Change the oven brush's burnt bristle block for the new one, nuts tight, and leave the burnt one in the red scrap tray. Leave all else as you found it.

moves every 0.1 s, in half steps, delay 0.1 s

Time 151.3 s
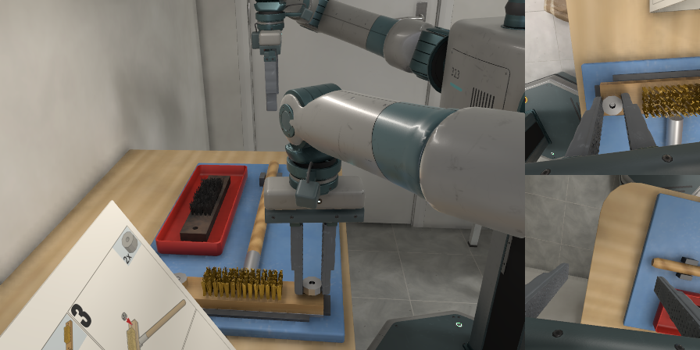C526 R504586531500600500495500400128e539542605 L516613385500600500400500503027e559535313

hold
L502498498500508500500
L502498498500546500500e498498504
L502498498500590500500
L502498498500628500500
L502498498500646500500
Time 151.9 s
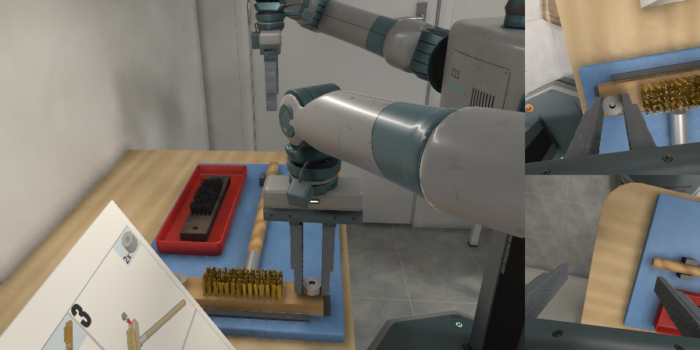C526 R504586531500600500495500400128e539542605 L516613385500600500402500520027e559535313

L502498498500654500500e496514500
L502498498500658500500
L502498498500658500500
L502498498500658500500e496510501
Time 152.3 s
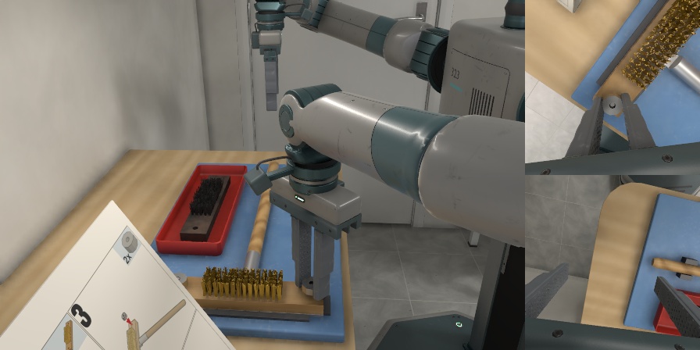C526 R504586531500600500495500400128e539542605 L516613385500600500445500583027e559538312

L502498498500658500500
L502498498500658500500
L502498498500660500500e496510501
L502498498500660500500
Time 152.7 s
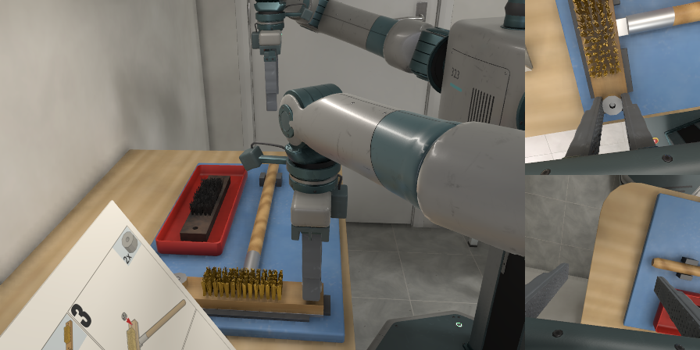C526 R504586531500600500495500400128e539542605 L516613385500600500525500597027e559540312

L502498498500660500500
L502498498500658500500e496510501
L502498498500658500500
L502498498500658500500
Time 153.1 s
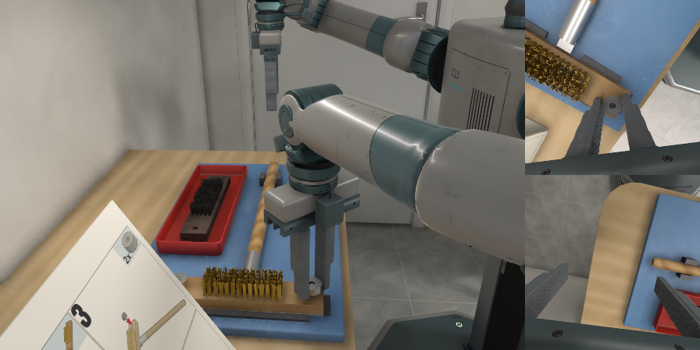C526 R504586531500600500495500400128e539542605 L516613385500600500589500546027e559541312

L502498498500658500500e496512501
L502498498500658500500
L502498500500658500500
L502498498500658500500e498510500
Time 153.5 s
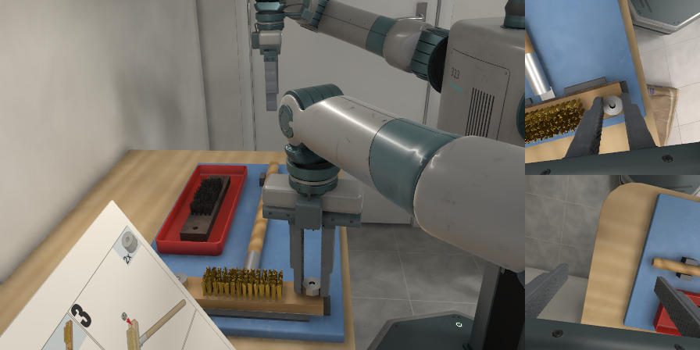C526 R504586531500600500495500400128e539542605 L516613385500600500594500466027e559543312

L502498498500660500500
L502498498500660500500
L502498498500660500500e498508500
L502498498500658500500
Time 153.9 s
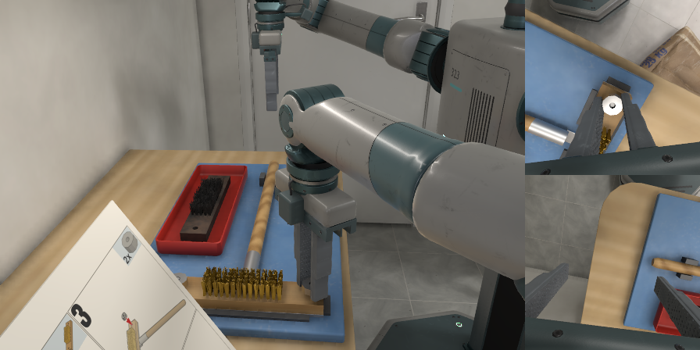C526 R504586531500600500495500400128e539542605 L516613385500600500537500407027e558545312

L502498498500658500500
L502498498500650500500e498510500
L502498498500612500500
L502498498500568500500
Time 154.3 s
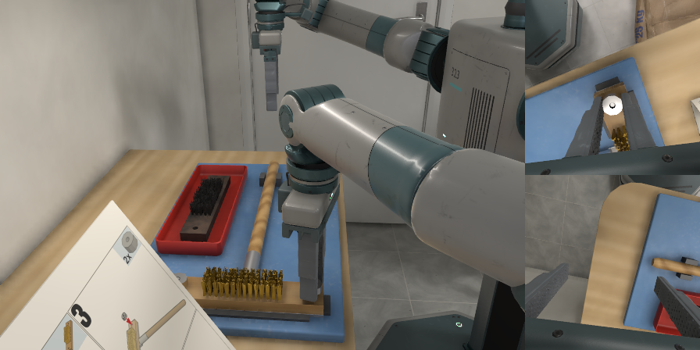C526 R504586531500600500495500400128e539542605 L516613385500600500457500410027e558547311

hold
hold
hold
hold
